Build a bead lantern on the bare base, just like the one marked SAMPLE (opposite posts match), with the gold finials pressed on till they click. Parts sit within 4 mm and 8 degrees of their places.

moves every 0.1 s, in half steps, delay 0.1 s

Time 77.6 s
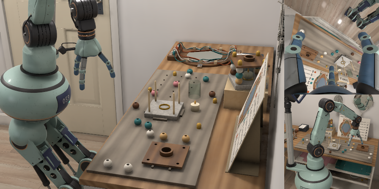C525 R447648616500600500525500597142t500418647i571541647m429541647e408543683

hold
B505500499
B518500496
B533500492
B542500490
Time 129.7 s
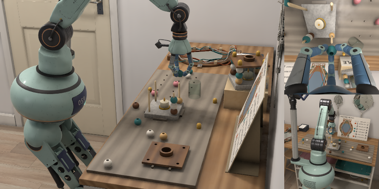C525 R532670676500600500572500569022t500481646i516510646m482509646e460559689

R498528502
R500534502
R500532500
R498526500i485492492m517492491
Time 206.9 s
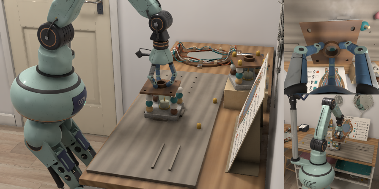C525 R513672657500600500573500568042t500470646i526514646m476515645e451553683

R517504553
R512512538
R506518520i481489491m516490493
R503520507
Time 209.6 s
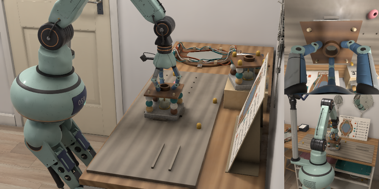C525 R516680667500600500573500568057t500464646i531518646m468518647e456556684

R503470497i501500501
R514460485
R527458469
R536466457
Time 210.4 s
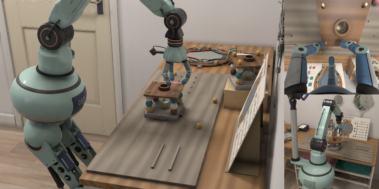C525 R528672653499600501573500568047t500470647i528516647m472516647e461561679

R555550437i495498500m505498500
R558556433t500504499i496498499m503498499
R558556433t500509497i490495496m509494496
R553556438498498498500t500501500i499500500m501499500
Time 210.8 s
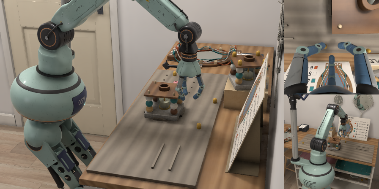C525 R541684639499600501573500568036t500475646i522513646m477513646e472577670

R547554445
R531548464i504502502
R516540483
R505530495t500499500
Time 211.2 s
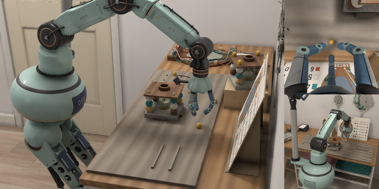C525 R548694630499600501572500569037t500474647i523513647m477513646e479591664

R502520498
R500510500
hold
hold
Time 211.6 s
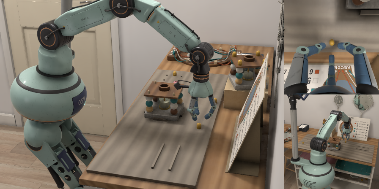C525 R548697630500600500572500569037t500473647i523513647m477513646e479592664

hold
hold
R500514500t500502499i497498499m503499499
R500528500t500510496i487492494m513493494
R500540500t500503499i496498499m503498499
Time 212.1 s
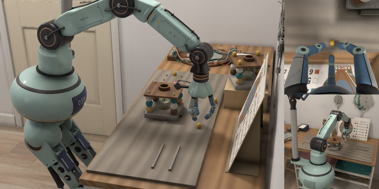C525 R548699630500600500572500569035t500474646i522513646m478513646e480594664

R500542500t500509497i489494495m511494495
R500534502t500499502i502501503m498501503
R502520500t500505502i501500503
Rt500499503i502501504m498501504
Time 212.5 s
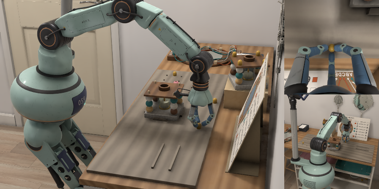C525 R548707630500600500572500569021t500480645i515509645m484509645e482598663

R500502500t500503501i498499501m501499501
Rt500504500i496498500m503498500
Rt500505500i495497500m504498500
Rt500505500i495497500m504498500
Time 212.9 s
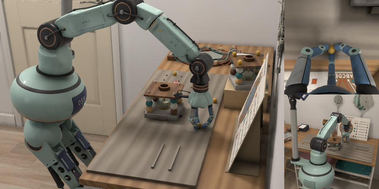C525 R548707630500600500572500569017t500484647i514508647m485509647e482598663

Rt500505498i492496496m507496497
Rt500515492i481489487m518489488
Rt500521486i473484479m526485480
Ri475485480
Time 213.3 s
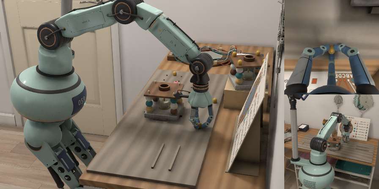C525 R548707630500600500572500569013t500486647i512507646m486508646e482598663

hold
Rt500520488i475485481m526486481
Rt500521488m526485481
Ri474485480m527485480
R500498500t500522487i473484479m528485479
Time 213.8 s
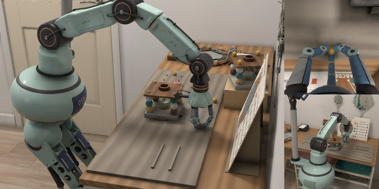C525 R548707630500600500572500569012t500486645i511507646m487507646e482598663

R498484502m528484479
R495468505i472484478m529484478
R482446514
R471428526
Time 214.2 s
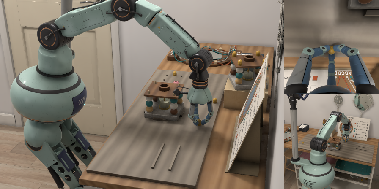C525 R546701632500600500572500569012t500486645i511507646m487507646e479592664

R459414536
R453412543
R448412548
R445420551
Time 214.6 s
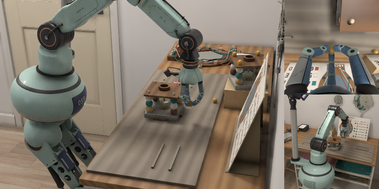C525 R536682641501600500572500569012t500486645i511507646m487507646e469572672

R443440551
R449462546
R464480533
R480494518
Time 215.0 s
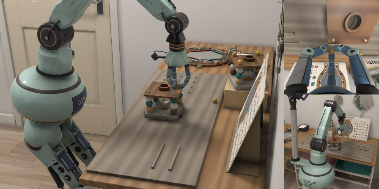C525 R526672650501600500572500569012t500486645i511507646m487507646e459560678

R492500506
hold
R500500500
hold
hold
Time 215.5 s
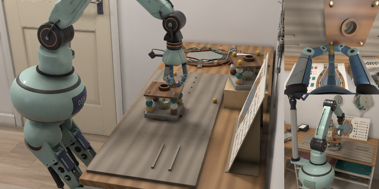C525 R525672651500600500572500569012t500486645i511507646m487507646e458559679

R498512502
R498524502
R498530502
R498528500
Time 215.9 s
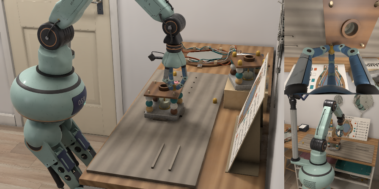C525 R524676651500600500572500569012t500486645i511507646m487507646e460561678

R500522500
R500516500
R500516500
R500518500
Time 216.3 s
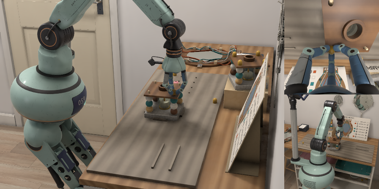C525 R524680651500600500572500569012t500486645i511507646m487507645e462562677

R500516500
R500522500
hold
hold
R500510500t500518491i478487485m522488486
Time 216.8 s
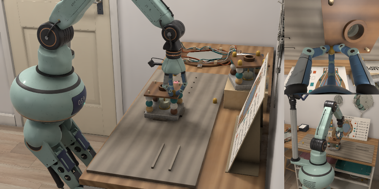C525 R524681651500600500572500569012t500486645i511506645m487507645e462563677

R500502500t500506497i492495496m508495496
R500502500t500499500i501500500m499500500
Rt500497500i502501500m498501500
R500502500t500495500i504502500m496502500
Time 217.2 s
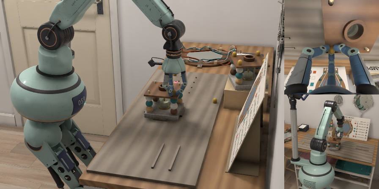C525 R524681651500600500572500569015t500484646i513507646m485508646e462563677

R500496500t500489500i511506500m491506500
R500482500t500489500i511507500m490506500
R503468503t500493501i508505501m494504501
R521460515498490500500i503502501
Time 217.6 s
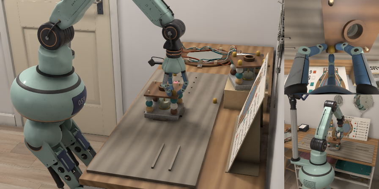C525 R524678651500600500572500569036t500474646i522513646m477513646e460561678

R542458530498480498500
R556466541498468498500m501500500
R561482547498458498500
R567506550499454496500
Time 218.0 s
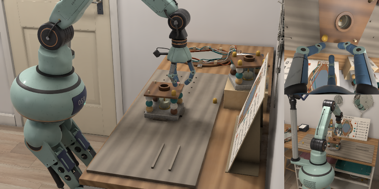C525 R534670658501600499558500581039t500473647i524514647m476514646e463562682

R570526551497454495500
R575540556497454495500
R577548558497456495500
R579552559499456496500
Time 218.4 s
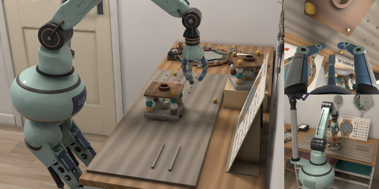C525 R550676670505600498527501596038t500473647i524514647m476514646e474572686

R579552559499454496500
R575552556497454493500
R569552550497456493500
R550548534499466496500
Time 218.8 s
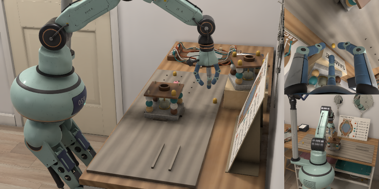C525 R568689684508600498488503599038t500473647i524514647m476514646e485588691

R529544519499474496500
R511532507
R502522500
R500512500500500498500
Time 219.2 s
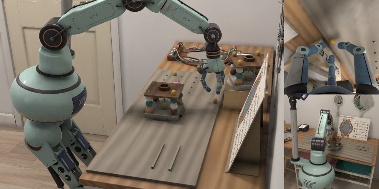C525 R572696687510599499477504597038t500473647i524514647m476514646e488594692

hold
hold
hold
hold
R500512498t500505500i495497500m504498500
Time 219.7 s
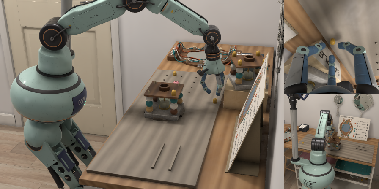C525 R572697687511599499477504597038t500473647i524514647m476514646e488594692

R498528498
R498540498i496498500m504498500
R500542500t500504499i495497498m504497499
R500532500t500512495i485492493m514492494
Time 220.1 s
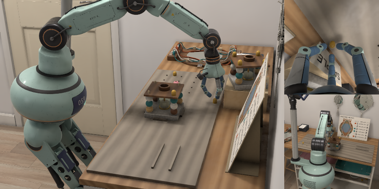C525 R572703687510599499477503597029t500478647i519511647m480512646e490598692

R500520500t500505500i496497500m504498500
Rt500503501i499499501m502499501
Rt500501500i498499500m502499500
Rt500511494i485492491m515491491
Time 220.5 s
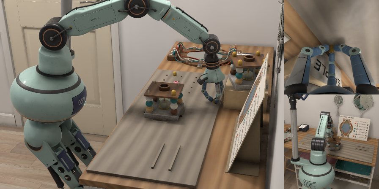C525 R572707687511599499477504597018t500483646i514508646m485509646e490600692

Rt500515491i481489487m520488487
Rm518489488
Rt500515492i481490488m520488487
hold
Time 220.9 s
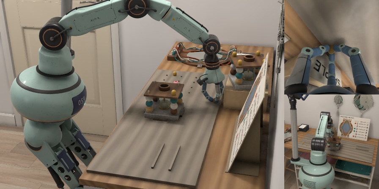C525 R572707687511599499477504597013t500485645i512506644m487508645e490600692

Rt500516492i480489488m521487486
Rm522487486
R500498500t500517491i479489487m522487485
R500488500i479489486m523486484
R496472499t500518490i478488485
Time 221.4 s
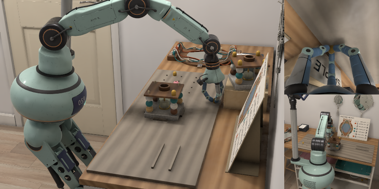C525 R572707687511599499477504597013t500485645i512506645m487508645e490599692

R479454495m524486483
R459440489500500502500t500519489i477488484
R442430485t500520488i476487483m526484481
R432426483501500504500t500521487i474487481m527484479
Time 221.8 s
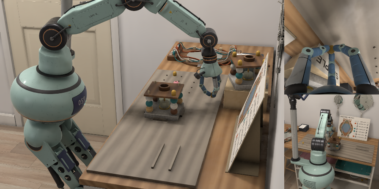C525 R566696685511599499477504597012t500486645i512506645m487508645e483585691

R428424482
R426426481501500504500
R419434479501500506500
R415444479
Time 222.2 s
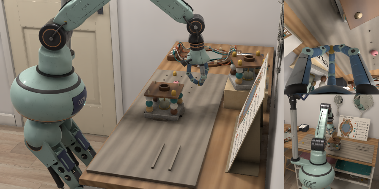C525 R550680681509600499477503597012t500486644i512507645m487508644e470567690

R420462480501500504500
R432478483
R455492490499500506500
R477498495
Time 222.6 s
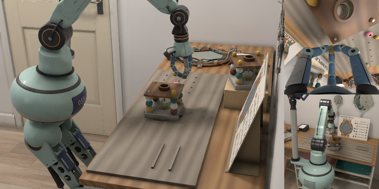C525 R534672676507600499477502597012t500486644i512507645m487508644e460558689

R490500498i475487483m527483479
hold
hold
hold
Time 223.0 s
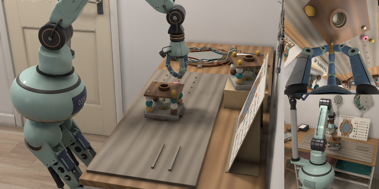C525 R532672676505600499477502597012t500486644i512507645m487508644e459557689

hold
R500512500
R500524500
R500526500
R500524500
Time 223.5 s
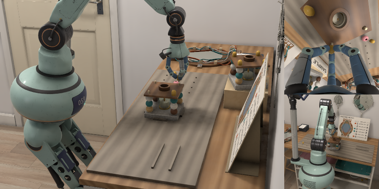C525 R532676676505600499477502597012t500486644i512507645m487508644e461559688

R500520500
R500516500
R500516500
R500518500i475488483m528483478
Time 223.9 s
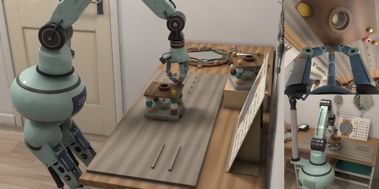C525 R532680676505600499477502597012t500486644i512507645m487508644e463561688

R500516500
R500520500
R502520500
Rt500520488i474485480m526484481
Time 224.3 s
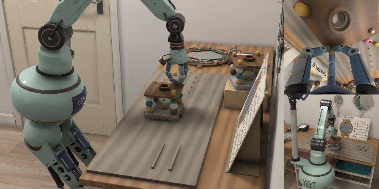C525 R531681676506600499477502597012t500486644i512507644m488508644e463561688

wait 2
R502510500t500511495i486492492m514492492
R502502500t500501500i500500501m501500500
R502502500t500498500i502501500m499501500
Rt500496500i503502500m497502500
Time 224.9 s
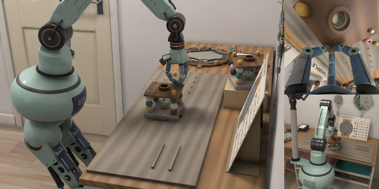C525 R532680676505600499477502597016t500484645i514507645m486509645e463561688

R500502500t500492500i508505500m493504500
R500496500t500489501i510506501m490505501
R500484500t500492502m493503502
R501472504i504503501
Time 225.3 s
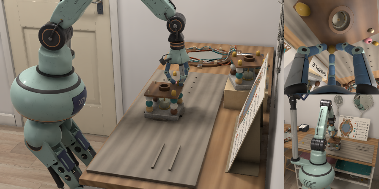C525 R532679676505600499477502597035t500474646i522512646m478513645e462560688

R499466520502504500500i501501501
R501466541502512500500
R501470566500520500500
R502474591500524502500m499500500
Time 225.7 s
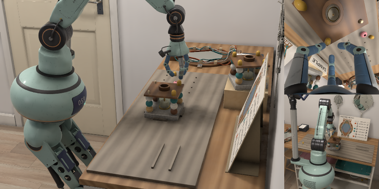C525 R532672685505600499485502599037t500473647i523513647m477513646e459557692

R502484599502526502500
R504494599502526502500
R504510599502526502500
R502524599502526500500
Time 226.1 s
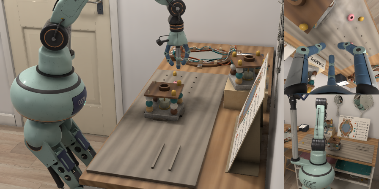C525 R532670707503600498505502600038t500473647i523513647m476513646e459557701

R502530599502526500500
R503532597502526500500
R504534599502526500500
R504532599502526500500
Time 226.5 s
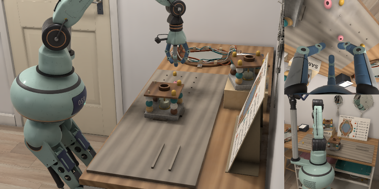C525 R533678732502600498528501596038t500473647i523513647m476513646e465562710

R502532599502528500500
R503532597502528500500
R502534599502526500500
R502534599504526501500
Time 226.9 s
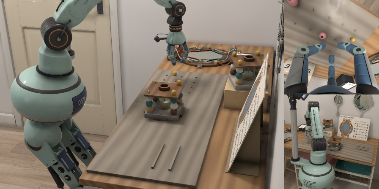C525 R533685751501600498545501590038t500473647i523513647m476513646e470569721

R503536593504526501500
R504536581502526500500
R503536552502520500500
R500534527502514500500
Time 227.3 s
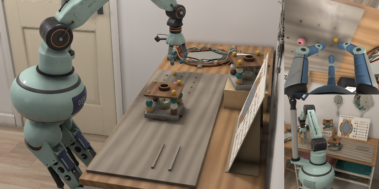C525 R534693768500600499560501580038t500473647i523513647m476513646e473578731

R500526508
R500518502
R500510500
hold
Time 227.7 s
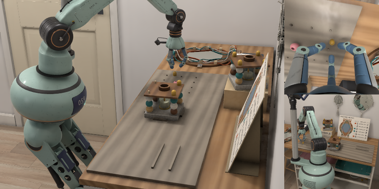C525 R533697769500600500563500578038t500473647i523513647m476513646e475581732

hold
hold
hold
R500514500t500505500i496498500m504498500
R500528502
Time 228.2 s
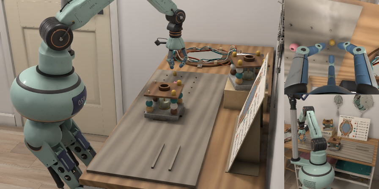C525 R533698769500600500562500578037t500474647i523513647m477513646e475582733

R500538502i496498500
R500542500t500504498i495497498m504498498
R498534500t500512495i485491493m514492493
R500518500t500504500i496498500m503498500
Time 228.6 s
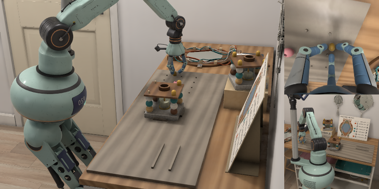C525 R533707769500600500563500578015t500484644i513507644m486508643e478586734

R500508500i499499502m500500502
Rt500500501i499499500m500500501
Rt500511494i485491491m514492492
Rt500523487i473484480m527484481
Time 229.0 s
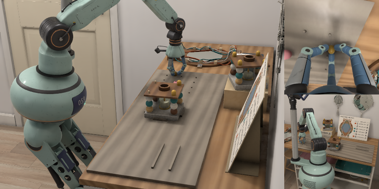C525 R533707769500600500563500578015t500484645i512507645m486508645e478587734

Rt500523487i473485480m527485481
Ri474485481
Rt500521488
Ri475485481
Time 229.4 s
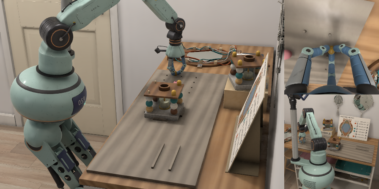C525 R533707769500600500562500578012t500486645i511507644m487508644e478587734

hold
hold
R500488500
R497476495
R491468475
